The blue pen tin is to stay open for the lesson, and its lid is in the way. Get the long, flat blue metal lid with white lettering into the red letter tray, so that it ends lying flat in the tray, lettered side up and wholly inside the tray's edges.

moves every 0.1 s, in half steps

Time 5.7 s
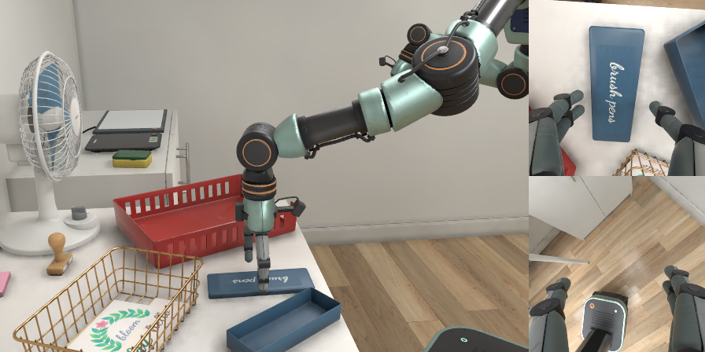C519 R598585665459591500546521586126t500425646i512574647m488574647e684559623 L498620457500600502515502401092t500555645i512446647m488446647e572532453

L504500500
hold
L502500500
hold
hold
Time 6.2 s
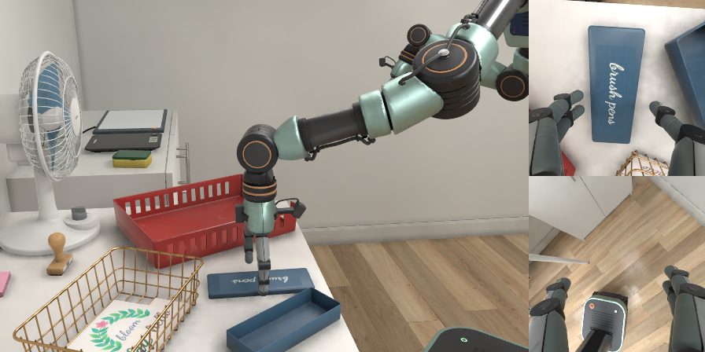C519 R598586665459591500546521586126t500425646i512574647m488574647e684559623 L498621457500600502515502401092t500555645i512446647m488446647e572532452

L502502504
L504506506
L504508506498502500500
L504508506
L502508506
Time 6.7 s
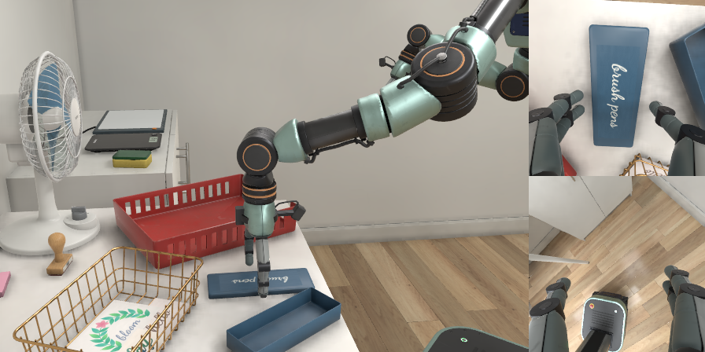C519 R598586665459591500546521586126t500425646i512574647m488574647e684559623 L499623458500600501514501401092t500555645i512446647m488446647e572534454

L502508502
L502508502
L504510500
L504510500
L502510500
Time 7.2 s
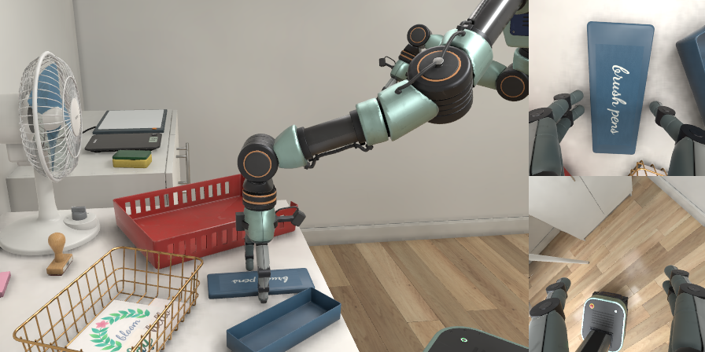C519 R598586665459591500546521586126t500425646i512574647m488574647e684559623 L499626458500600501514501401092t500555645i512446647m488446647e572535457

L502498500
L502496500
hold
hold
hold
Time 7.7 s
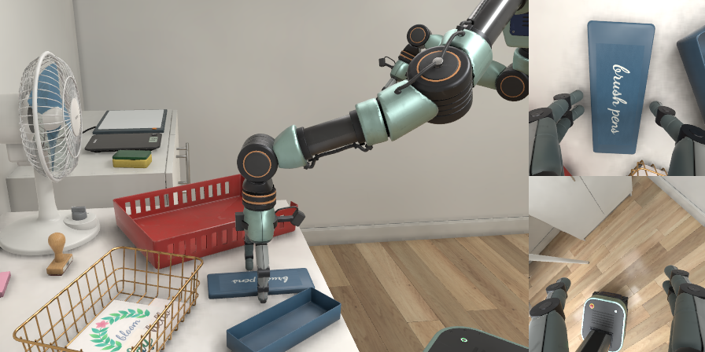C519 R598586665459591500546521586126t500425646i512574647m488574647e684559623 L498626458500600501514501401092t500555645i512446647m488445647e572535456

Lm500501500
Lt500493500i500503500m500503500
Lt500486500i500511500m500511500
Lt500489500i500511500m500511500
Li500511500m500511500
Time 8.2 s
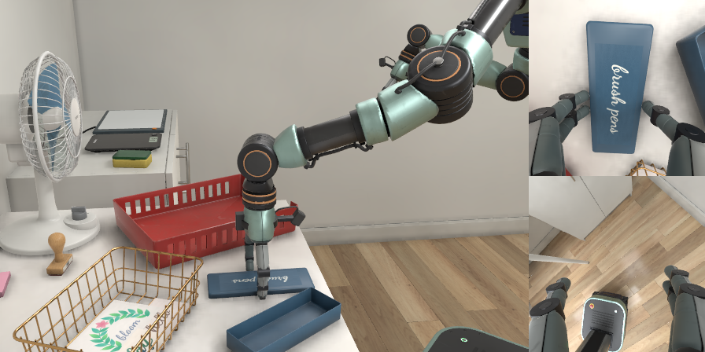C519 R598586665459591500546521586126t500425646i512574647m488574647e684559623 L499625458500600501514501401072t500544645i512455647m488455647e572535456

L502500500t500497500i500511500m500511500
L502502500t500503501i500502500m500502500
Lt500492499i500508499m500508499
Lt500481497i500514498m500514498
Lt500478497i500515498m500515498
Lt500474495i500521497m500521497
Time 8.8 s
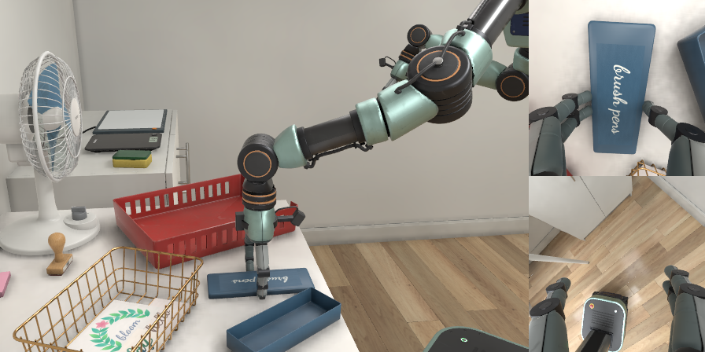C519 R598586665459591500546521586126t500425646i512574647m488574647e684559623 L498626459500600501514501401068t500543645i512458646m488458646e572535457

Lt500474495
Li500522497m500522497
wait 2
L502490498
L502476500
L500456504
L500442512500498500500
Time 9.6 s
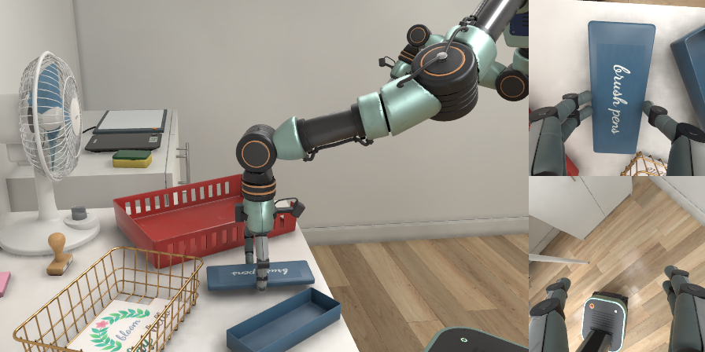C519 R597586665459591500546521586126t500425646i512574647m488574647e684559623 L498622459500600501514501401068t500544645i512459646m488459646e572533453

L490432530502494502500
L479432552502490502500
L471442572502486500500
L465456582504484500500
L463466586504482500500
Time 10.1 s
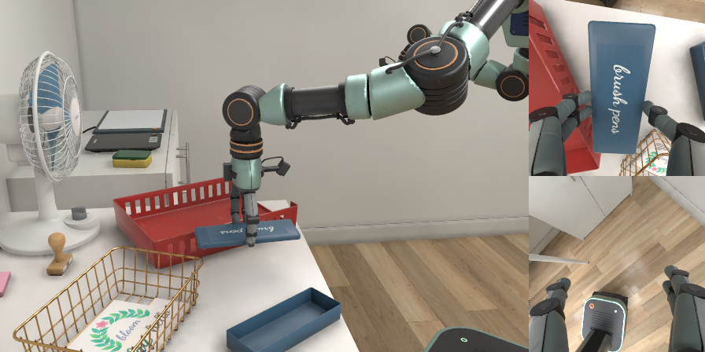C519 R598586665459591500546521586126t500425646i512574647m488574647e684559623 L491606475499600503525503403068t500544645i512459646m488459646e569531455

L463470588502482502500
L465476590502482502500
L465480590504482502500
L463482590504482502500
L463484590502482502500
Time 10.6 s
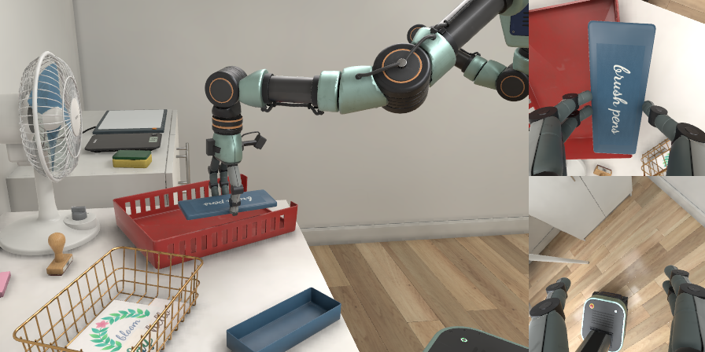C519 R598586665459591500546521586126t500425646i512574647m488574647e684559623 L480601498497600505541506409068t500544645i512459646m488459646e561536475

L463488590502482502500
L465492588502482502500
L469496578502484502500
L475498564502488502500
L481500546502490502500
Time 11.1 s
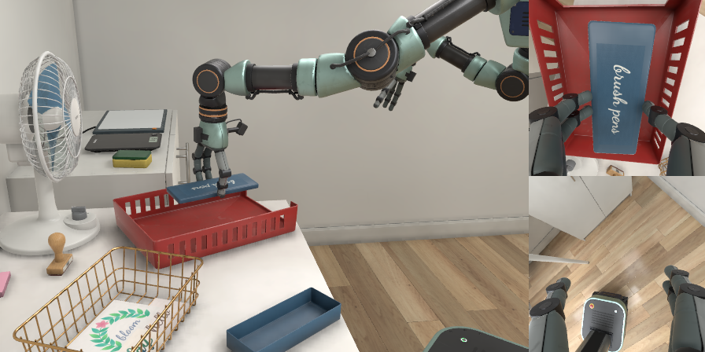C519 R598586665459591500546521586126t500425646i512574647m488574647e684559623 L471600518496600507553508415068t500544645i512459646m488459646e552531496

L488500530
L496498514
L500496504500498502500
hold
L504498498500500500500
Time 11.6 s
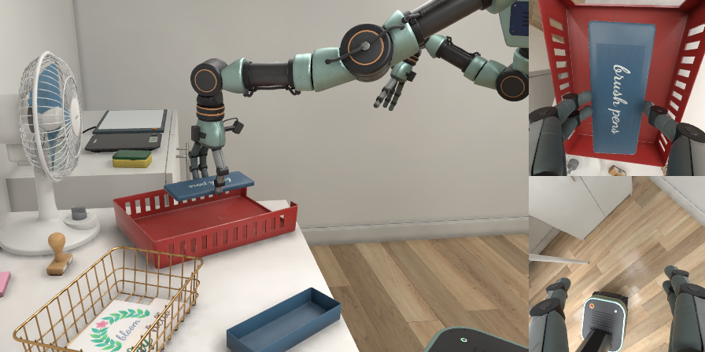C519 R598586665459591500546521586126t500425646i512574647m488574647e684559623 L470601521495600507555508417068t500544645i512459646m488459646e550528501

hold
hold
hold
R502506500e496508500 L504504500e498506504
R502522500e496524500 L504520500e498520504
R502540498e498538500 L504538500e498534506
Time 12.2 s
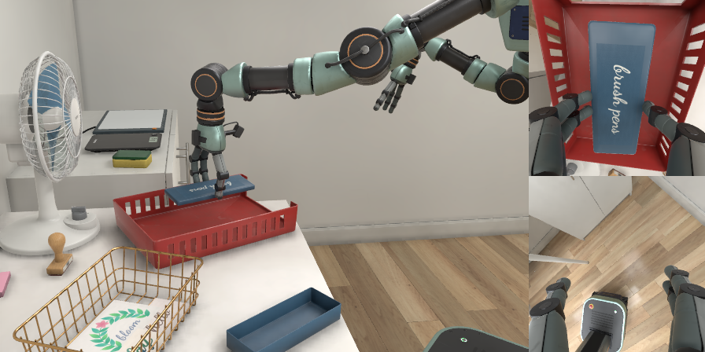C519 R598589665459591500546521586126t500425646i512574647m488574647e684561623 L470604520495600507555508417068t500544645i512459646m488459646e550530501

R502550500e498544498 L502550500e496536508
R502552500e498546498 L502552500e496536508
R502546500e498544498 L502544500e496538506
R502542498e498544500 L504540498e498540502
R502538500e496542502 L504536498e498542502
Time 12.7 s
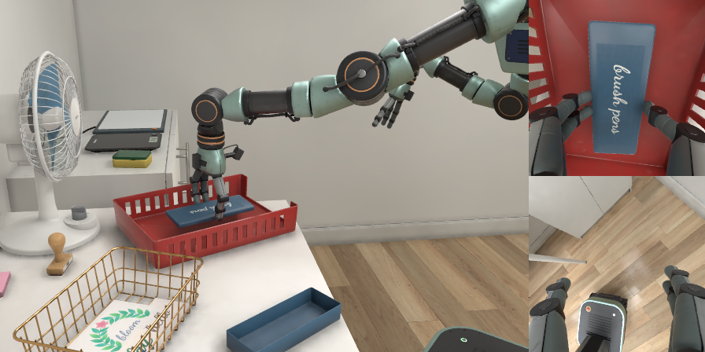C519 R598602665459591500546521586126t500425646i512574647m488574647e684573622 L470617521495600507554508417068t500544645i512459646m488459646e549540502

R502540500e496542502 L504538498e498540502
R502536500e496542502 L504536500e500542502
R502524500e496538504 L504522500e500540498
R502508500
hold
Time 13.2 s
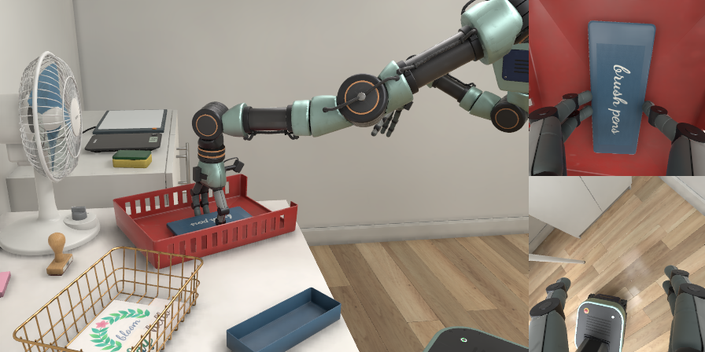C519 R598609665459591500546521586126t500425646i512574647m488574647e684582623 L470624521495600507555508417068t500544645i512459646m488459646e550551501

hold
hold
hold
L502498500t500485499i500513499m500513499
Lt500497500i500502500m500502500
Lt500501500i500499500m500499500
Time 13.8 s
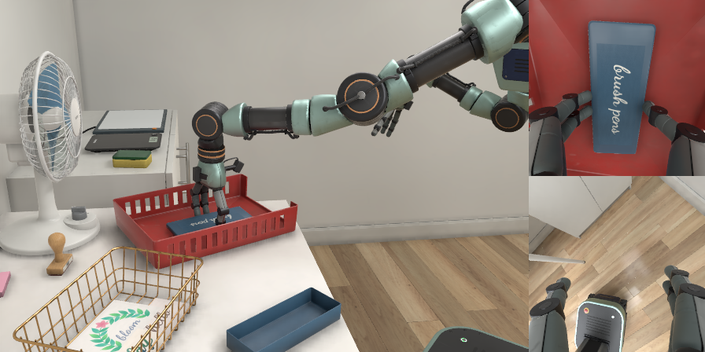C519 R598609665459591500546521586126t500425646i512574647m488574647e684582623 L470624521495600507555508417070t500545645i512458647m488458647e550550501

Lt500502500i500497500m500497500
Lt500503500i500497500m500497500
Lt500505500i500494500m500494500
Lt500507500i500493500m500493500
Lm500494500
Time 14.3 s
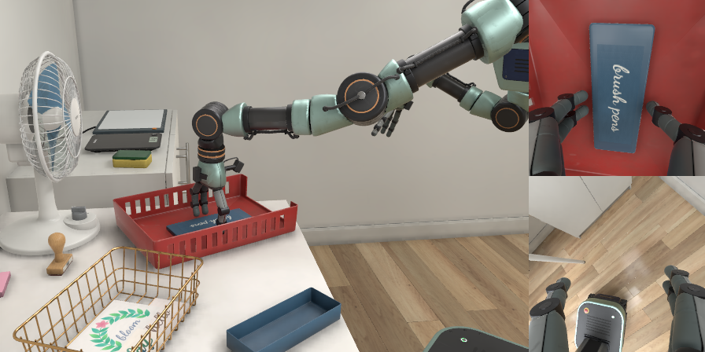C519 R598609665459591500546521586126t500425646i512574647m488574647e684582623 L470624521495600507555508417084t500551645i512451647m488451647e550550501

Lt500503500
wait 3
L504494500
L504488500
L504476498
L502460498
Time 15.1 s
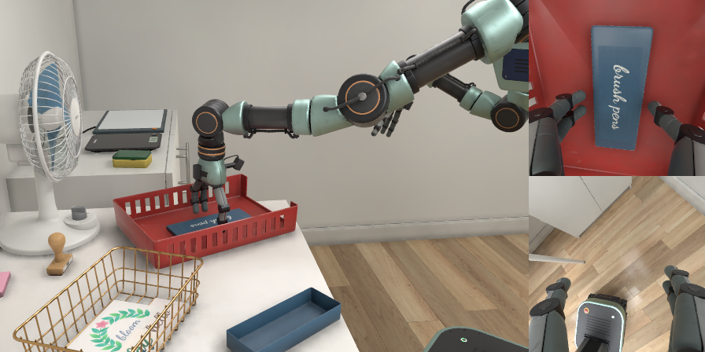C519 R598609665459591500546521586126t500425646i512574647m488574647e684582623 L470621521495600507554508417087t500553645i512449647m488449647e550551500

L502450498504500504500
L502440496512500510500
L504434490518498518500
L506428484524500522500
L508426478526500524500
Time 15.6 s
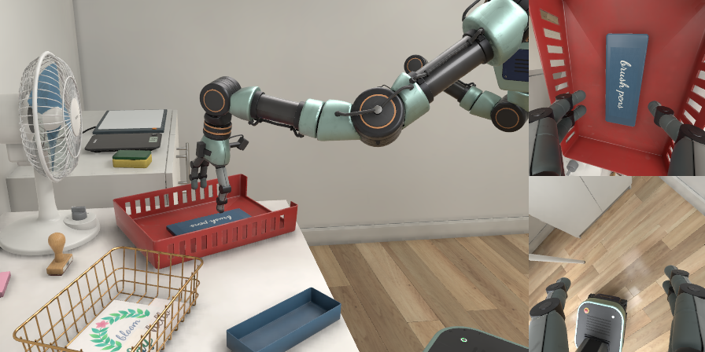C519 R598609665459591500546521586126t500425646i512574647m488574647e684582623 L470606519484597517553524419087t500553645i512449647m488449647e556557485

L508428464528500524500
L511440450528500524500
L511454438528502524500
L511470438528502524500
L509480448528500522500
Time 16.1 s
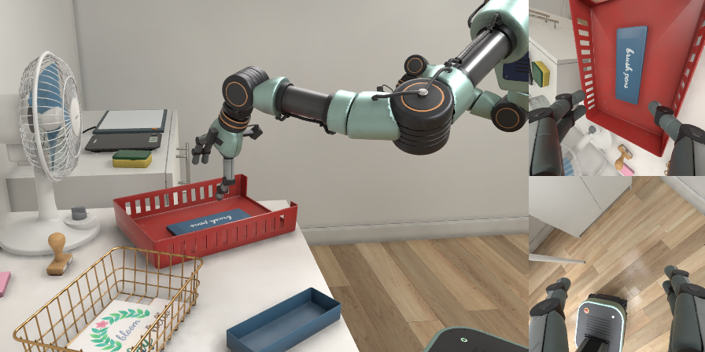C519 R598609665459591500546521586126t500425646i512574647m488574647e684582623 L472593507463585539544552427087t500553645i512449647m488449647e565545450

L509488458526500522500
L504492472518500518500
hold
L502496498504500502500
hold
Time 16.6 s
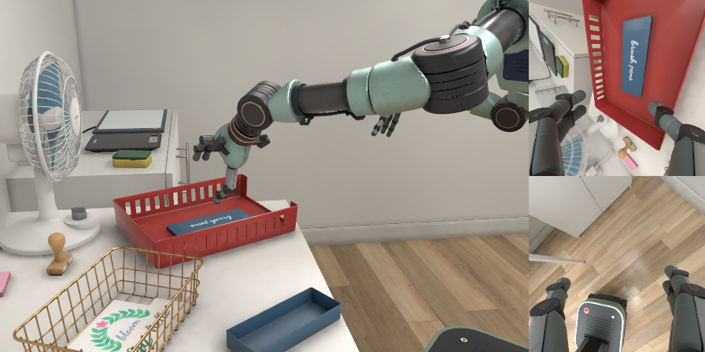C519 R598609665459591500546521586126t500425646i512574647m488574647e684582623 L473591502454574549537566435087t500553645i512449647m488449647e569528438

hold
hold
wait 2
L504498498
hold
hold
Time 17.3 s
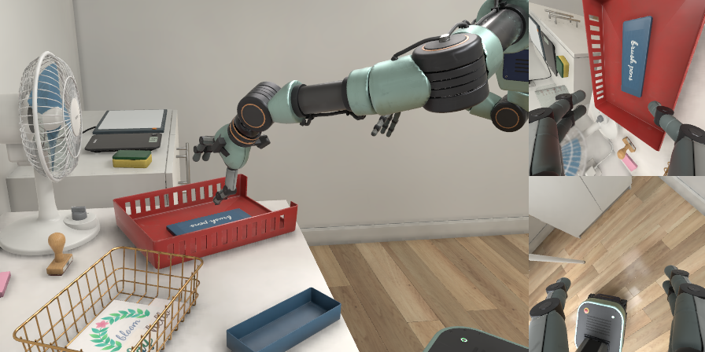C519 R598609665459591500546521586126t500425646i512574647m488574647e684582623 L473591502454574549537566435087t500553645i512449647m488449647e569528438

hold
hold
hold
L504496500
hold
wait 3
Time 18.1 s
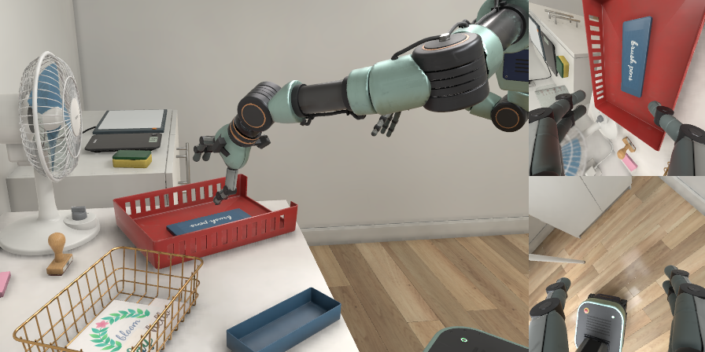C519 R598609665459591500546521586126t500425646i512574647m488574647e684582623 L473591502454574549537566435087t500553645i512449647m488449647e569528438

hold
hold
hold
hold
hold
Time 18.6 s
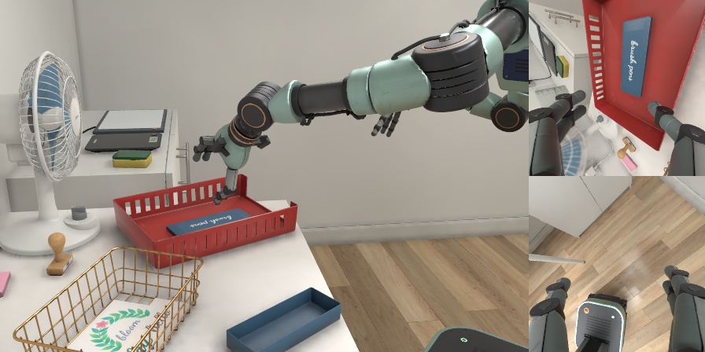C519 R598609665459591500546521586126t500425646i512574647m488574647e684582623 L473591502454574549537566435087t500553645i512449647m488449647e569528438

done
